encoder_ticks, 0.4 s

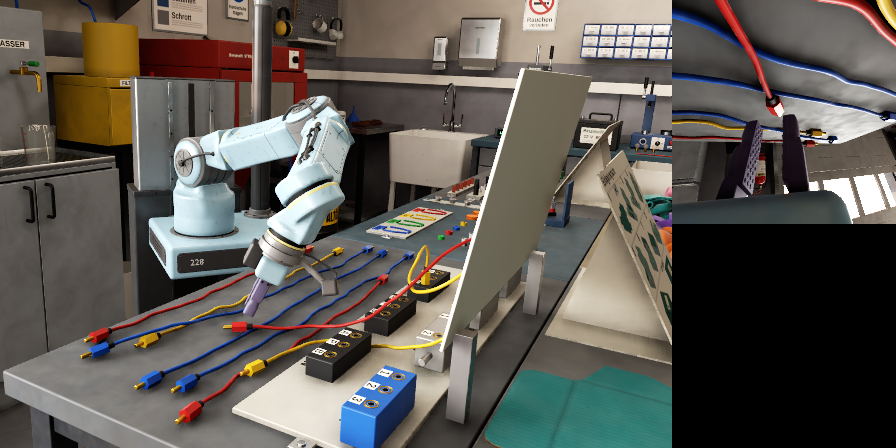R joints -25 71 -61 65 9 85 63, 687 -81 47, -15 -40 -90, 93 -36 0, 21. Torso joints 521. Camera 1506 -349 393, -87 43 -24, 43 90 4
1768,2852,1351,2789,2145,3009,2768,21,521

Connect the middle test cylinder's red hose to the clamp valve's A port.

1774,2874,1357,2807,2166,2966,2777,21,521
